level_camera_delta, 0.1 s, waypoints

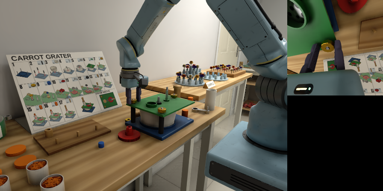R -47 221 696, 0 100 0, -72 0 -70, 37. Camera 328, 0 28 96, 100 -2 0

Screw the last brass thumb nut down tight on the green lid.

R508500497500440500500
